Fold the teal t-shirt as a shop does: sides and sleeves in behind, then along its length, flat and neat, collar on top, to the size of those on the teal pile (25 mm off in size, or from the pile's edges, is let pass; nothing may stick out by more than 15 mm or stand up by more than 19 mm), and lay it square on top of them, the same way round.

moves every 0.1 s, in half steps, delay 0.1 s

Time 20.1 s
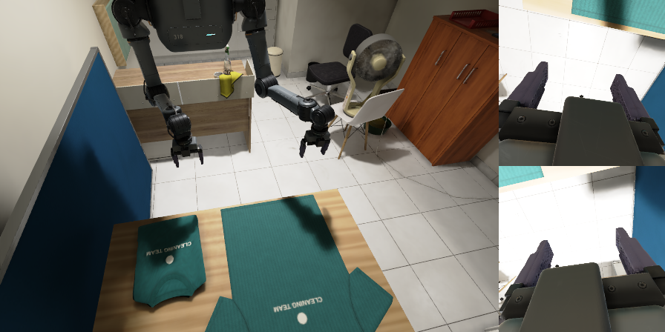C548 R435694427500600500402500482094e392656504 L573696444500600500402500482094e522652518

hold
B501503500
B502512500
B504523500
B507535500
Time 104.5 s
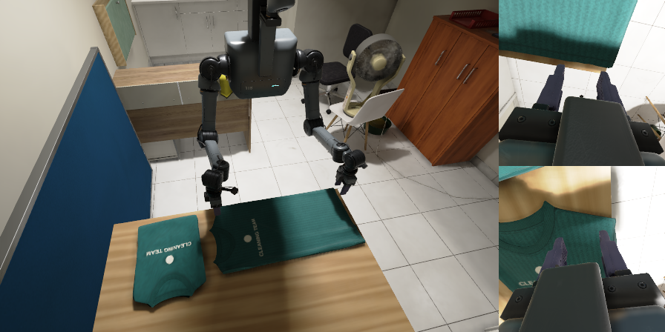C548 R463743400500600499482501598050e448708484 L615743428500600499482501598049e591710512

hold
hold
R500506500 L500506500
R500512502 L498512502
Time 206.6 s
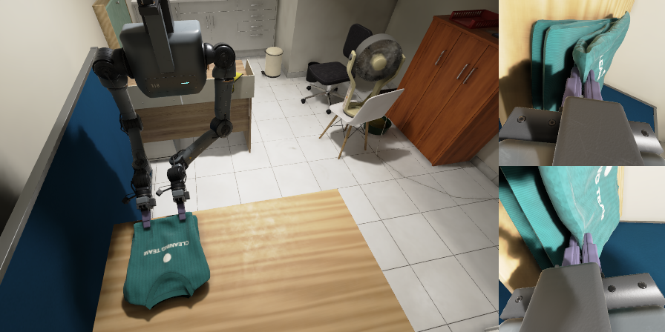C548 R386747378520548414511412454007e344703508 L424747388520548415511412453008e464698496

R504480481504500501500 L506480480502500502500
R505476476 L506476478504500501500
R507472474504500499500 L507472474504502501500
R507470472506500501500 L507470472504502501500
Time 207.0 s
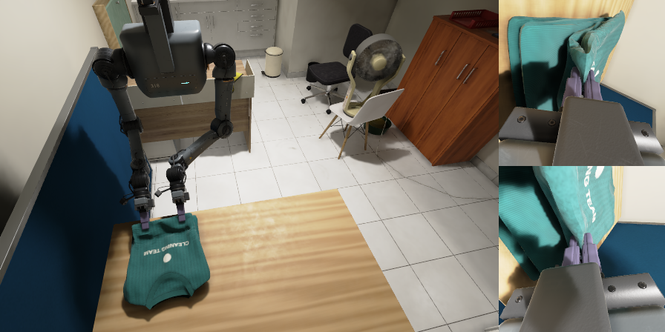C548 R387742373520550416512413452007e345703505 L425742383520550416512414451008e465698494

R507468472506498501500 L509468472504500501500
R507468472504498501500 L507468472506500501500
R507468472504500501500e515498472 L507468472506500501500e508490478
R509468472504500501500e516498470 L507468472504502501500e510490478
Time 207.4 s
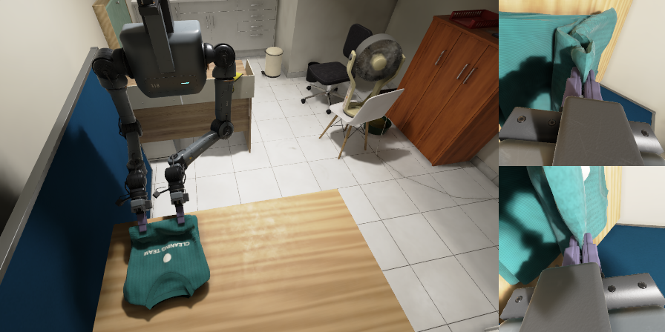C548 R388735367520553418513415448007e346703498 L427735377519554418513416448008e466696490

R509468472506500501500e512496467 L509468472504502501500e506490480
R505468473506500501500e512496467 L509468472505500503500e502490481
R505466473506498501500 L507466472505500503500
R507468472506498501500 L507466472507502503500
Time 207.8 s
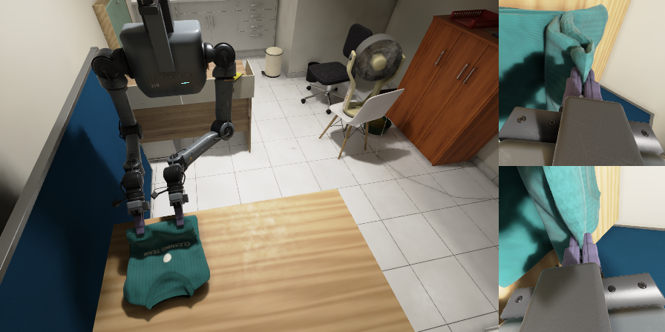C548 R390728361520557420513418444007e349702491 L428728370518557420513418445008e467694485

R509468472506498501500 L507468472507502503500
R508468470506500501500 L509468472507500503500
R506468470506500501500 L509468472507500503500
R507468472506498501500 L506468470507502503500
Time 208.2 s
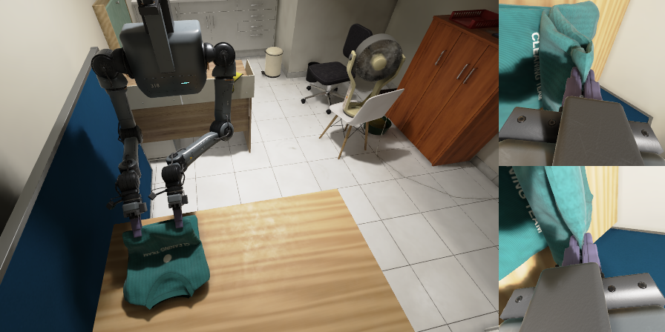C548 R391720354521561423514421441007e351701483 L430720364516561423515421440008e467691481

R507468472506498501500 L506468470507502503500
R508466470508498500500 L509468472507502503500
R508466470508500500500 L509466472505502503500
R507466472506500501500 L509468472507500503500
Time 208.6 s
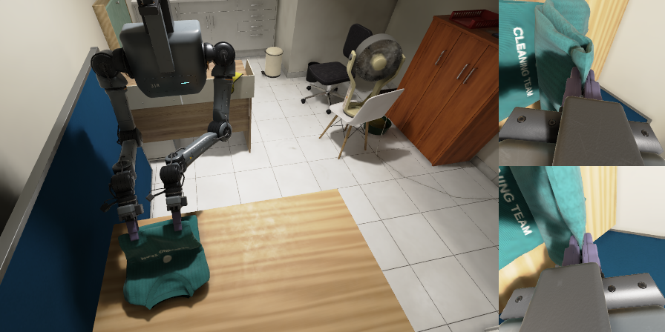C548 R393713348522565427515424437007e355698474 L432713358513565425515424436008e465688476

R507468474506498501500 L507468474507500503500e496480472
R507468474506498501500 L505470476507502503500
R505480485 L505480485
hold
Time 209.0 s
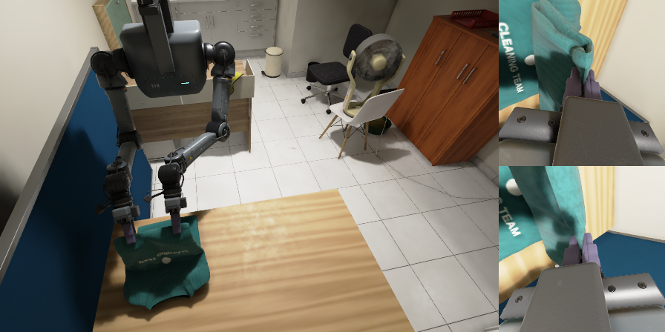C548 R394706342522568430516427434007e358694465 L433706352512569428516428433008e463684471

hold
R498502502
hold
L502498498
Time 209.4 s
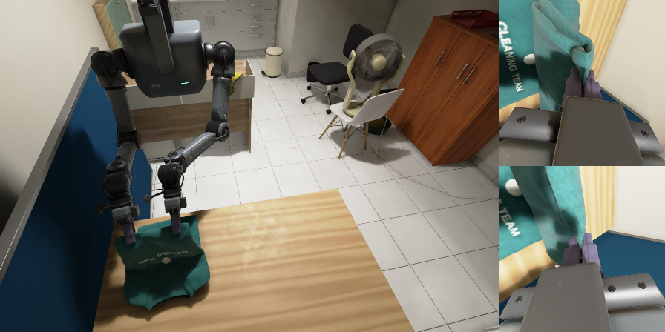C548 R394706342522568430516427434007e358694464 L433706352512569428516428433008e463684470

R500490492504500499500 L502490491502500502500
R504476481506500501500 L505476483504500501500
R507464474506498501500 L505464474507502503500
R505462476506498501500 L505462474507502503500
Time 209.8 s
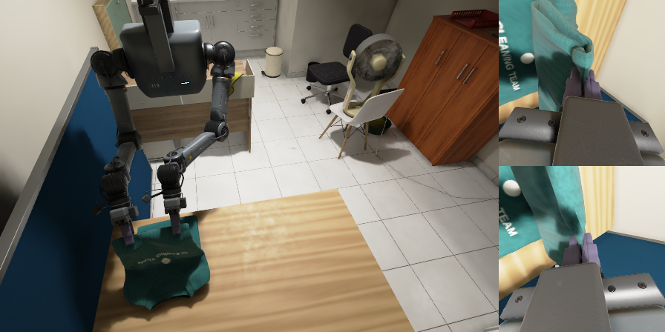C548 R395703340522570432516429431007e360692461 L434703349511570430516429431008e462682468

R506464478506500501500 L506464478507502503500
R506462480508500500500 L506464480507500503500
R504460479508498500500 L506460478505500503500
R503460477506498501500 L506460478505502503500
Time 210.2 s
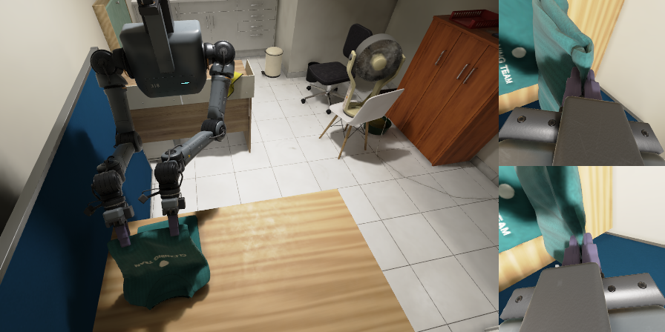C548 R396694335523574437517433428007e363686453 L435695344509574433517433428008e460676463

R506462480506500501500 L504460481507502503500
R506460480508500500500 L504460481507502503500
R504458481506498499500 L504460481507500503500
R503458483506498499500 L505460483507500503500
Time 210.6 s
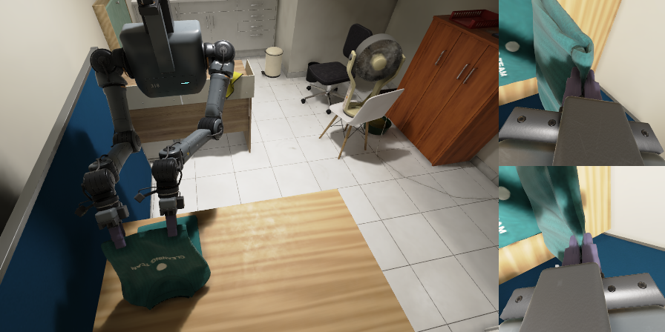C548 R397685330523577441518437425007e366679445 L436686340506577437518437425008e458669457

R502460489508500500500 L504458489507502503500
R503458493506500501500 L503458493507502503500
R502458498506498501500 L501458496505500503500
R500460500508498500500 L500460500505500503500
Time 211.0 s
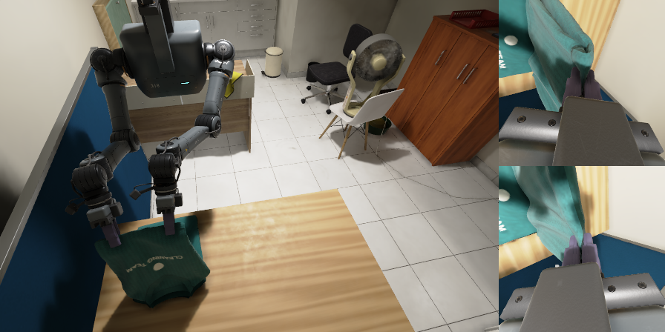C548 R398676328523580444518440422007e369672439 L437676337504580440519441422008e456662452

R499462504506500501500 L499464506507502503500
R498466509506500501500 L498466509507502503500
R496470511 L498470511505500503500
R496474509504500499500 L498474509504500501500
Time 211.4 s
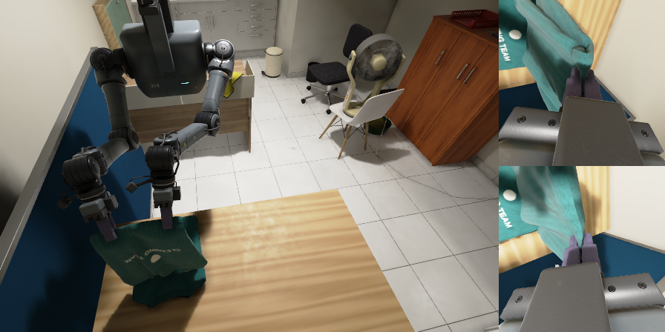C548 R398668329524583449519444419007e371667435 L436669339502583444519445419008e456657450

R498480509504500499500 L498480509504500501500
R499484506504500501500 L497484507
R499488506 L499488504
R499492504 L499492504502500502500
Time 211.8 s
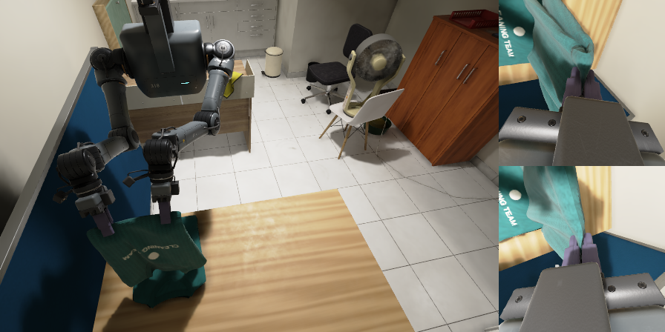C548 R397664331524584451519446418007e372665434 L436664340501584445520446418008e456656449

R500494502 L499494504
hold
hold
hold
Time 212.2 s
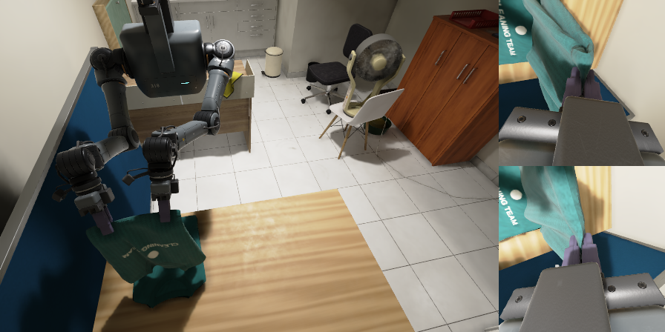C548 R397663331523584451519447418007e372665434 L436663341501584446520447417008e456655449

hold
R500500500
hold
hold
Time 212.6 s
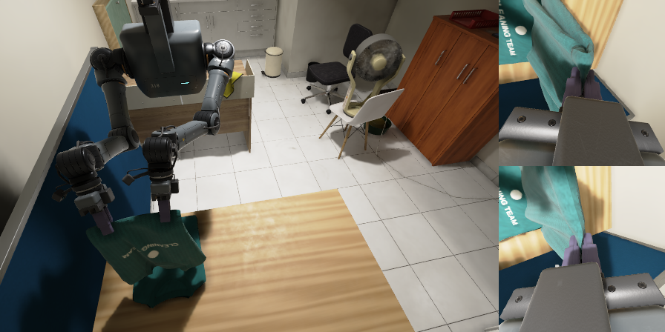C548 R397663331524584451519447418007e372665434 L436663341501584446520447418008e456655449

hold
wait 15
R503500504 L503500504
R506500509 L506500507
R510500518 L511498516500500498500
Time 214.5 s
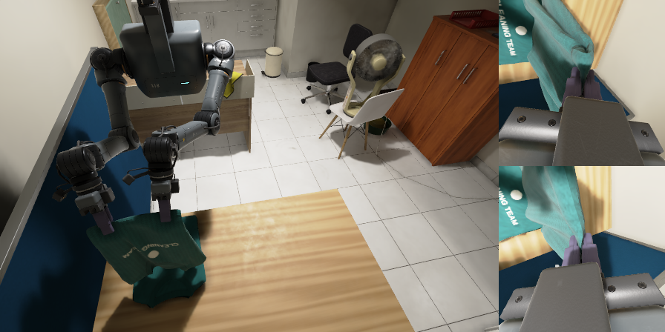C548 R397663332523584451519446418007e372665434 L436663341501584446520447418008e456656449

R515500523500502502500 L517498523
R520500529498504502500 L520500529500502498500
R521498534 L521500531499502496500
R522500536498502500500 L523500532
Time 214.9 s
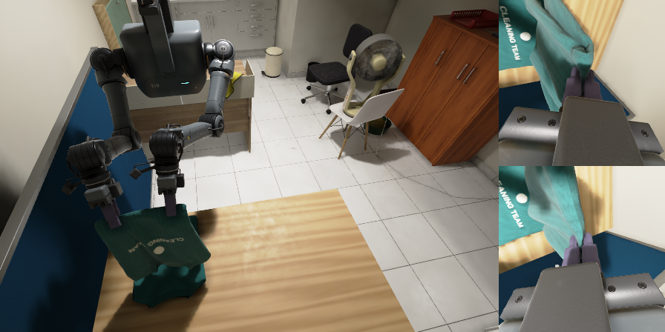C548 R401663338522584450518446418007e373668437 L440663347502584445519446418008e460660451

R524498536498504502500 L525498534500500498500
R524498536498504502500 L525498534500500498500
R523498534498502502500 L523500534499500496500
R524500536498502502500 L523498534
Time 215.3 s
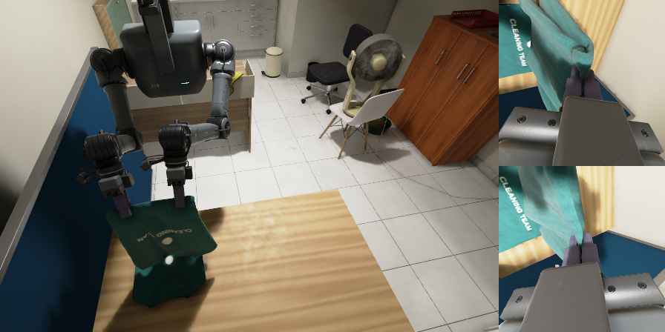C548 R406663346519583448517445418007e373673441 L445663354503583444517445419008e466667454

R522500536498504502500 L523498534500500498500
R522500536 L523498532500500498500
R524498536498502500500e487512509 L523500532500500498500
R524498536498504502500e485510507 L523498532499500496500
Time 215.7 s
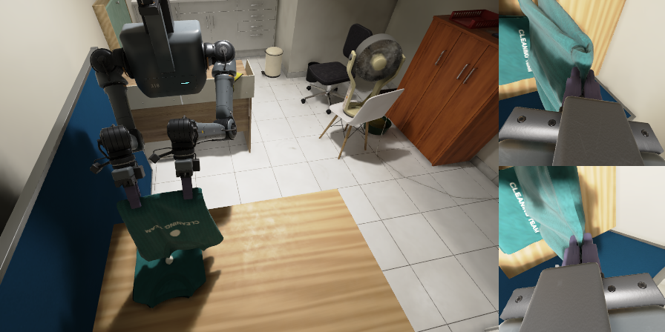C548 R411663354517582446516444419007e372676444 L450663362505582444516444419008e473671458

R521498534498504502500e491508506 L523498532e522520518
R521500531 L520500529
R517500525500502500500 L517500525500500498500
R511498516 L513498516
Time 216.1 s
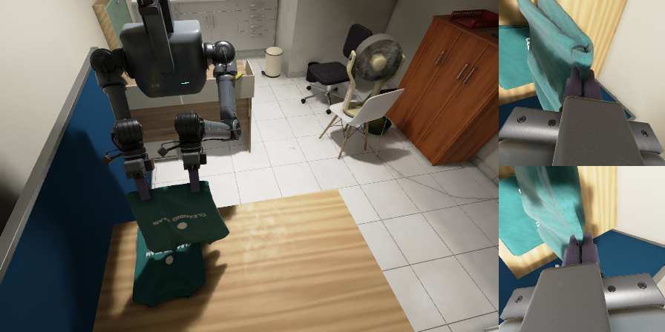C548 R416662361515582445515443419007e370679445 L455662368506582443515443419008e478676461

R506498511498502502500 L508498509
L503500505
R500500500500500500500
L500500500
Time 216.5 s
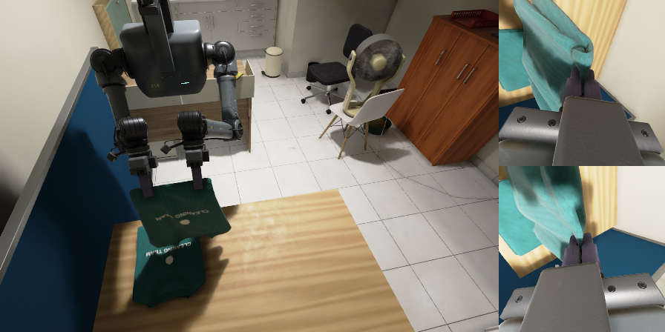C548 R417662363513582444515442420007e369679445 L457662371507582443515442420008e480677463

hold
R500498500
hold
B498502500
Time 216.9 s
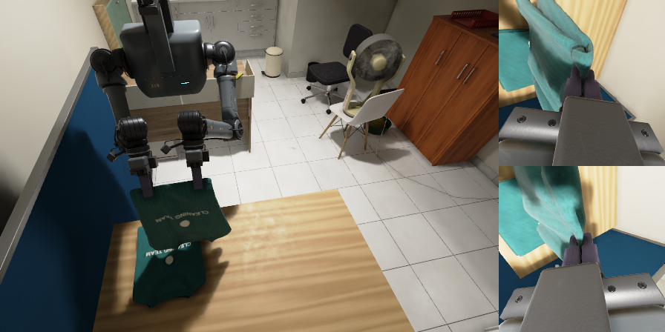C548 R418662363513582444515442420007e369679446 L457662370507582443515443420008e480677463

B493508500
B485515500
B478523500
B471529500
